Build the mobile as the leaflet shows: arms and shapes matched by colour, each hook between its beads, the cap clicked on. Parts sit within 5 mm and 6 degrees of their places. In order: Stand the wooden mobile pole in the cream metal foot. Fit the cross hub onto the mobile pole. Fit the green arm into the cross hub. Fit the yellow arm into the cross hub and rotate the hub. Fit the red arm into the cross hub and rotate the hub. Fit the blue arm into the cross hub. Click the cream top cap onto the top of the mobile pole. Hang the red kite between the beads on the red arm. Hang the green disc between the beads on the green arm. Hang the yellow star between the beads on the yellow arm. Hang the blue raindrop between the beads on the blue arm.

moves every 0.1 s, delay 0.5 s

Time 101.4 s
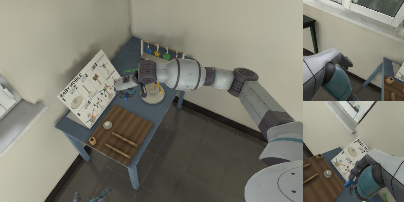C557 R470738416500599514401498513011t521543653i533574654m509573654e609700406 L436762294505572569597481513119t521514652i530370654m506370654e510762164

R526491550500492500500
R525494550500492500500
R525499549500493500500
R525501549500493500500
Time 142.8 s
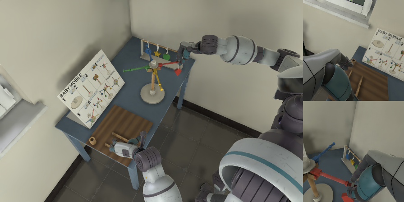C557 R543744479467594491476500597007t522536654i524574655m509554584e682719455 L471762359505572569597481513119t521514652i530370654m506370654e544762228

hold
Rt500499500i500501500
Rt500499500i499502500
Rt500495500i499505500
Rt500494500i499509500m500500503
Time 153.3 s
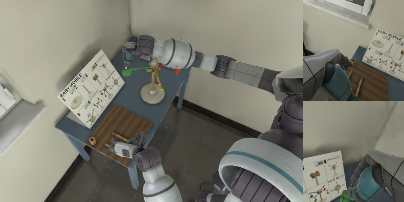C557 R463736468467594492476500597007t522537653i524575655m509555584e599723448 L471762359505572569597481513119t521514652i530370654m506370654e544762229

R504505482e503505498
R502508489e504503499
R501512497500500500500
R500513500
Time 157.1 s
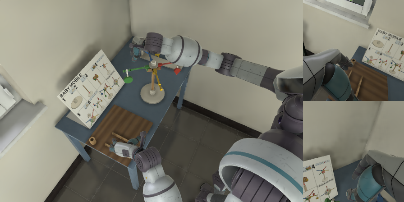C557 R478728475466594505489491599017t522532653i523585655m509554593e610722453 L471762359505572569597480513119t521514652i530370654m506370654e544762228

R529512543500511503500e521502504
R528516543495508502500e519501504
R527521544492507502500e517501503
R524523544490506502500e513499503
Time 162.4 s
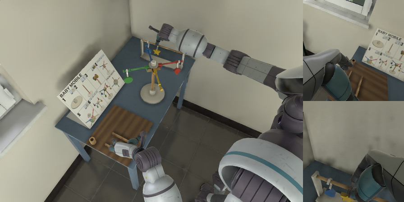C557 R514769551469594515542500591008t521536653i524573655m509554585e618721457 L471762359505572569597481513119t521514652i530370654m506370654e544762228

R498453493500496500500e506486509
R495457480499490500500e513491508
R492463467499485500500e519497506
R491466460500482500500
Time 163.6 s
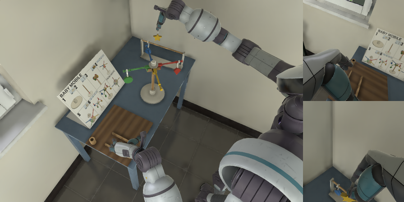C557 R510723531466594503506499600007t521536653i524573655m509554585e631711465 L471762359505572569597480513119t521514652i530370654m506370654e544762228

R489486466499481501500e501497501
R489488466499480501500
R488488466499480500500
R488492466498481500500
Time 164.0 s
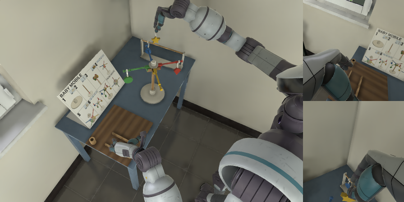C557 R506714515467594493477499597007t521536653i524573655m509554585e634709466 L471762359505572569597481513119t521514652i530370654m506370654e544762228

R488493465499481501500
R489495466499481501500
R490497466499480500500
R490498466499480500500
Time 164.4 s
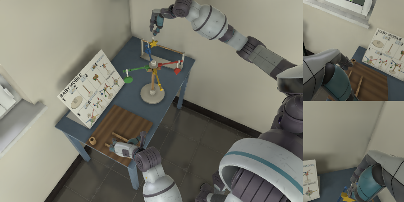C557 R502708500470594485451499587007t521536653i524573655m509554585e634708466 L471762359505572569597481513119t521514652i530370654m506370654e544762228

R490501465499481500500
R492504465499481500500
R493506464499481500500
R495508464499481500500e494504497
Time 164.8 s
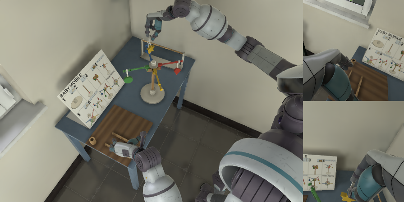C557 R498705485476594476429499570007t521536653i524573655m509554585e631708466 L471762359505572569597481513119t521514652i530370654m506370654e544762228

R497511463499481500500e495505497
R500513464499481500500
R502517463499481500500
R505520463499481500500
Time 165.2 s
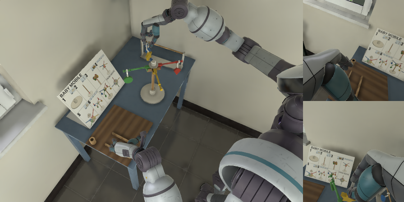C557 R494706470484594471412500548007t521536653i524573655m509554585e628710465 L471762359505572569597481513119t521514652i530370654m506370654e544762229

R508523462499480500500
R512527461499480500500
R515531462499482500500
R517535468499484500500
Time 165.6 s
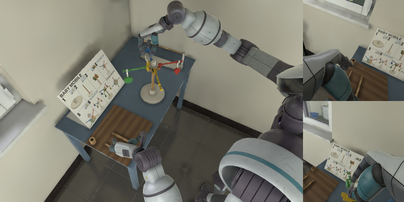C557 R494711454493594468402500521007t521536653i524573655m509554585e626713463 L471762359505572569597481513119t521514652i530370654m506370654e544762228

R515536476499486500500
R510531486499492499500
R505524493499497499500
R501513498
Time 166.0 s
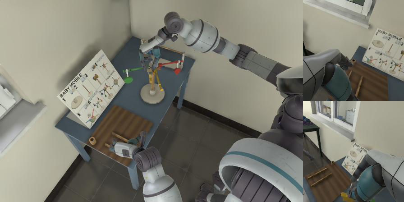C557 R499721437502594467400500493007t521536653i524573655m509554585e627720460 L471762359505572569597480513119t521514652i530370654m506370654e544762228

hold
hold
hold
R509501502500499500500
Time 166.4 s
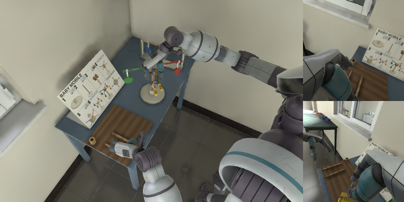C557 R504735428508594467403500477007t521536653i524573655m509554585e631725456 L471762359505572569597481513119t521514652i530370654m506370654e544762228

R516503504
R519504505500499500500
R517505504
R510509502
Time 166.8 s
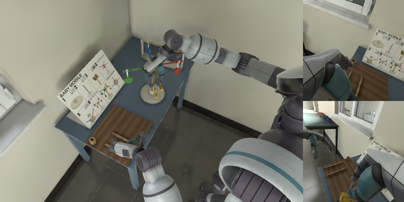C557 R504737428508594467403500477007t521536653i524573655m509554585e631726456 L471762359505572569597481513119t521514652i530370654m506370654e544762228

R504512500
R501513500
R500512501
R500507501
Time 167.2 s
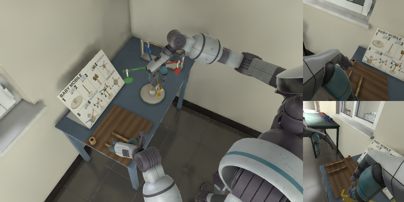C557 R511738430508594467403500475007t521536653i524573655m509554585e638726457 L471762359505572569597481513119t521514652i530370654m506370654e544762228

R500502500
hold
hold
R500497500
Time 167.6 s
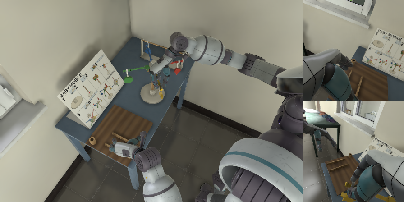C557 R512743430508594467403500475007t521536653i524573655m509554585e641728455 L471762359505572569597480513119t521514652i530370654m506370654e544762228

R500494500
R500492500
R500493500
R500495500
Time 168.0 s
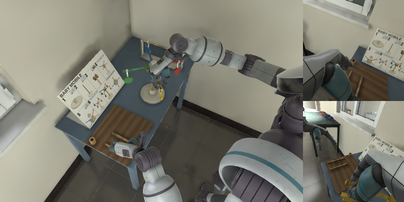C557 R512744430508594467403500475007t521536653i524573655m509554585e641728455 L471762359505572569597481513119t521514652i530370654m506370654e544762228

hold
hold
hold
R499501504
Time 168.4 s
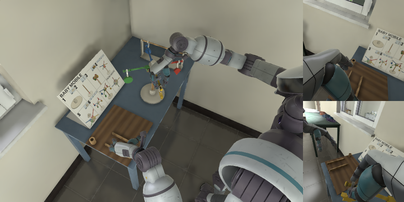C557 R512742430508594467403500475007t521536653i524573655m509554585e640727456 L471762359505572569597481513119t521514652i530370654m506370654e544762228

R498502507
R498503507
R498505505
R499507503
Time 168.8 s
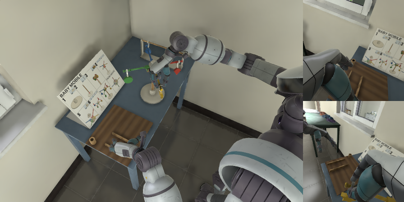C557 R512741430508594467403500475007t521536653i524573655m509554585e640727456 L471762359505572569597481513119t521514652i530370654m506370654e544762228

R500508500
R500506500
hold
hold
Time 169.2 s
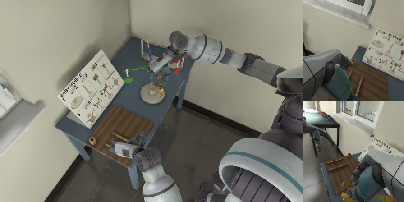C557 R512742432508594467403500475007t521536653i524573655m509554585e639727456 L471762359505572569597481513119t521514652i530370654m506370654e544762228

R500500500
Rt500503500i501496499m500500499
Rt500501500i500499500m500500499
Rt500499500i500501500m500500501
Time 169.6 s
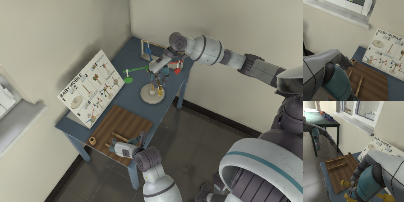C557 R512744433508594467403500475007t522536653i524573655m509554585e640728456 L471762359505572569597481513119t521514652i530370654m506370654e544762228

Rm500500501
Rt500499500i500501500
Rt500499500i500501500
Rt500497500i499503500
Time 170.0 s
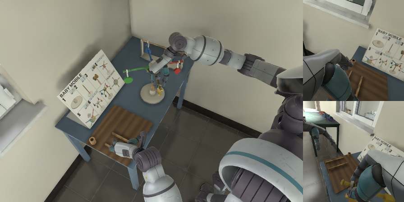C557 R512744433508594467403500475008t522536653i524573655m509554585e640728456 L471762359505572569597481513119t521514652i530370654m506370654e544762228

Rt500494500i499508500m500500502
Rt500495500i499509500m500499504
Rt500498500m500499504
Rt500501500m500499504
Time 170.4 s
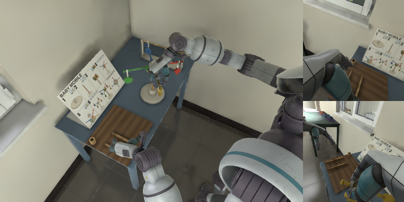C557 R512744433508594467403500475010t522534653i524575655m509554585e640728456 L471762359505572569597481513119t521514652i530370654m506370654e544762228

Rt500502500i500500499m500500503
Rt500503500
Rm500501502
hold
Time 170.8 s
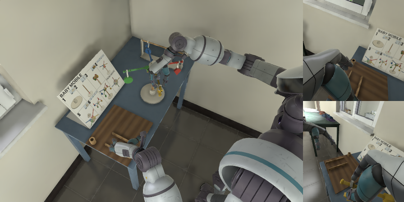C557 R512744433508594467403500475019t522529653i523583655m509554588e640728456 L471762359505572569597481513119t521514652i530370654m506370654e544762228

hold
R500500499t500502500i500498500
R500500498t500504500
Rt500512497i501489498m500500497
Rt500501500i500499500m500501500
Rt500505499i501495499m500500499
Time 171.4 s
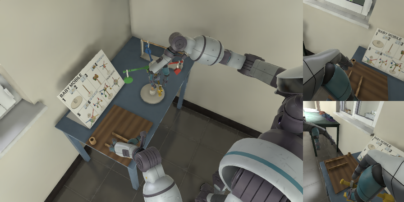C557 R512744433508594467403500475016t522532653i523584654m509554593e640728456 L471762359505572569597481513119t521514652i530370654m506370654e544762228

Rt499495501i499504501m500500502
hold
Ri499504501
Rt500502500i500499500
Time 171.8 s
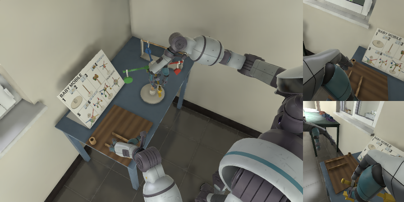C557 R512744432508594467403500475006t522539652i524578654m509554591e640728456 L471762359505572569597481513119t521514652i530370654m506370654e544762228

Rt500505500i500496500
Ri500495500
Rt500504500i500496500
Rt500501500
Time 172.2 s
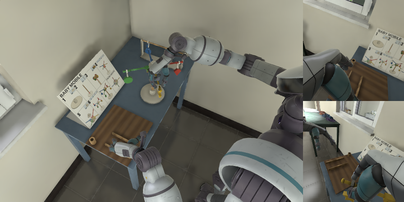C557 R512744432508594467403500475013t521535653i523582655m509554593e640728456 L471762359505572569597481513119t521514652i530370654m506370654e544762228

Rt500502499i500497499m500500499
Rt501503499i501496499m500500496
Rt501504499i501496499
Rm500500496
Rt500504499m500500496
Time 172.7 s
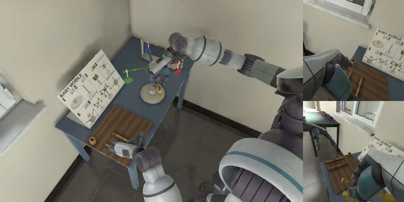C557 R512744432508594467403500475006t521539653i523578655m509554593e640728456 L471762359505572569597481513119t521514652i530370654m506370654e544762228

Rm500500496
hold
Rt500501500i500498500m500500499
Rt501500500i500499500m500500501
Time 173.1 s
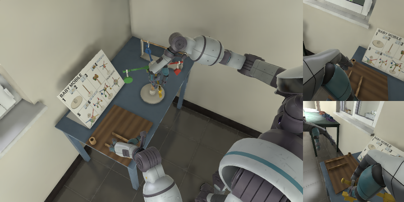C557 R512744432508594467403500475006t522539653i524577655m509554589e640728456 L471762359505572569597481513119t521514652i530370654m506370654e544762228

Rt500499500i500501500m500500502
Ri500502500
Rt500498500i500502500
Rt500498500i500502500
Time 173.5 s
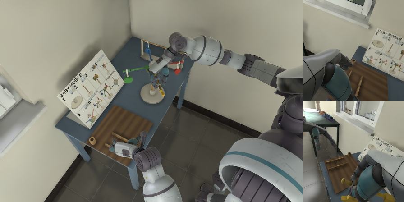C557 R512744432508594467403500475004t521540653i524576655m509554585e640728456 L471762359505572569597481513119t521514652i530370654m506370654e544762228

Rt500496500i499504500
hold
hold
Rm500500502
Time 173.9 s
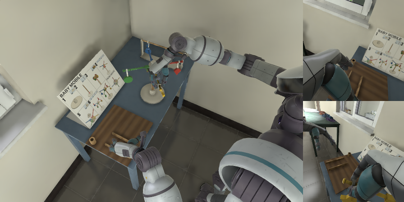C557 R512744432508594467403500475006t522539653i524577655m509554587e640728456 L471762359505572569597481513119t521514652i530370654m506370654e544762228

Rt500499500i500501500m500500503
Rm500499504
Ri500501500m500500503
Rt500499501m499500503
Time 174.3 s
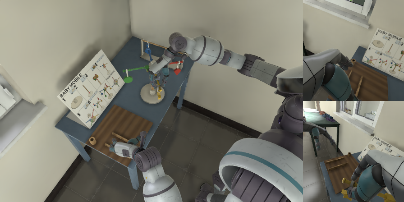C557 R512744432508594467403500475011t521536653i523581655m509554587e640728456 L471762359505572569597481513119t521514652i530370654m506370654e544762228

hold
hold
hold
R501499500
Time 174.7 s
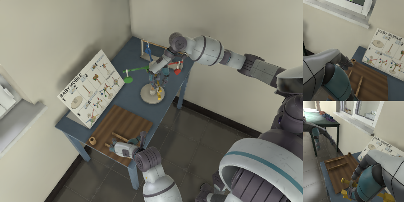C557 R512744432508594467403500475012t521535653i523582655m509554591e640728456 L471762359505572569597481513119t521514652i530370654m506370654e544762228

R501498500
R500498500
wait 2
R500500500
Rt500503500i500498500
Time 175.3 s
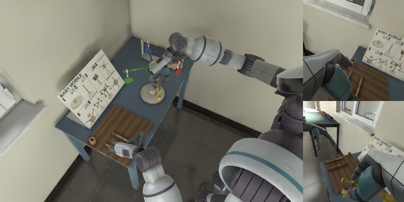C557 R512744432508594467403500475014t521534654i523582655m508554593e640728456 L471762359505572569597481513119t521514652i530370654m506370654e544762228

Rt500506500i500495500
Rt500506500
Rt500506500i500495500
Rt500505500i500495500
Rt500501500i500499500
Rt501504498i501496498m500500498
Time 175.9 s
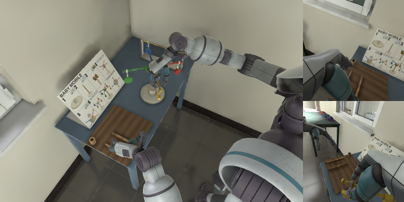C557 R512744432508594467403500475012t521535654i523582655m508554593e640728456 L471762359505572569597481513119t521514652i530370654m506370654e544762228

Rm501500496
Rt501505499i501495499
Ri500497500m500500496
Rt500503500i500498500m500500496
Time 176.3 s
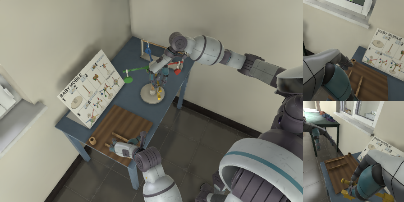C557 R512744432508594467403500475004t521541654i523577655m508554593e640728456 L471762359505572569597481513119t521514652i530370654m506370654e544762228

hold
hold
Rt500501500i500499500
Rt500499500i500499500m500500501
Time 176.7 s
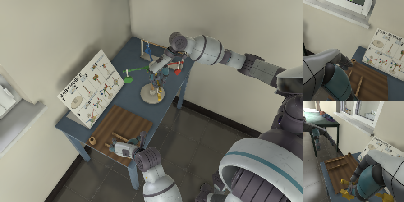C557 R512744432508594467403500475000t522544653i524574654m509554589e640728456 L471762359505572569597481513119t521514652i530370654m506370654e544762228

Ri500501500
Rt500499500
Rt500499500i500502500
Rt500498500i500502500
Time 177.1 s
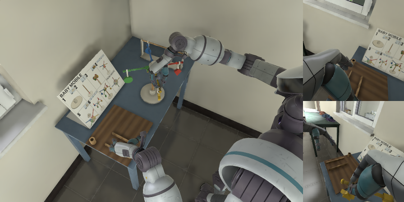C557 R512744432508594467403500475000t522544653i524573654m509554586e640728456 L471762359505572569597481513119t521514652i530370654m506370654e544762228

Rt500494500i499506500m500500501
Rt500491500i499509500m500500503
Rt500493500i499507500
Ri500503500m500500503
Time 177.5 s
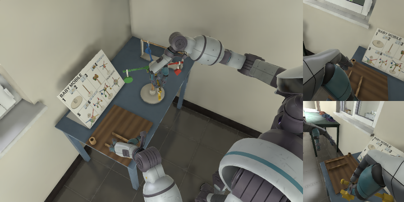C557 R512744432508594467403500475001t522543653i524574654m509554587e640728456 L471762359505572569597481513119t521514652i530370654m506370654e544762228

Rm500500503
Ri500499500
Rm500500502
hold
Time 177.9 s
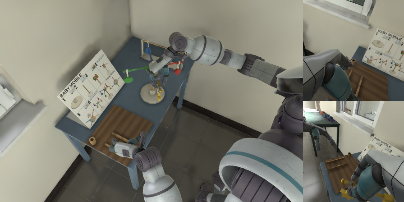C557 R512744432508594467403500475012t522536653i523582654m509554589e640728456 L471762359505572569597481513119t521514652i530370654m506370654e544762228

hold
hold
R500501500
R499502500
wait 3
Rt500503500i500498500
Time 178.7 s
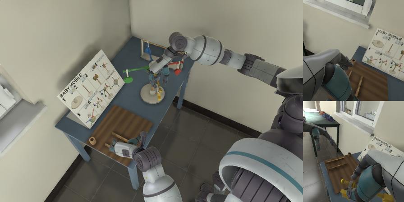C557 R512744432508594467403500475014t522534653i523582654m509554593e640728456 L471762359505572569597481513119t521514652i530370654m506370654e544762228

Rt500505500i500497500
hold
Rt500504500i500497500
Rt500504500i500497500
Rt499504500i500497500
Rt499504500i500497500
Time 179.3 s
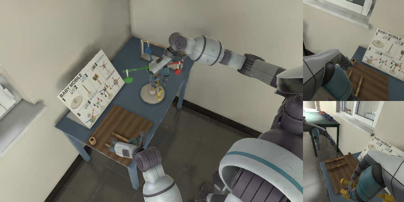C557 R511744432508594467403500475011t522536653i523581654m509554593e640728456 L471762359505572569597481513119t521514652i530370654m506370654e544762228

Rt500501500i500501500
Rt501502499i500498499m500500498
Rm500500496
Rt501503499i501496499
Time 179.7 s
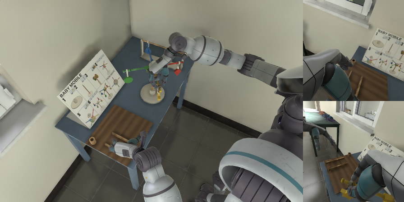C557 R511744432508594467403500475005t522540653i523578655m509554593e640728456 L471762359505572569597481513119t521514652i530370654m506370654e544762228

Rm500500496
Rm500500497
Rt500503499i500498500m500500497
Rm500500498
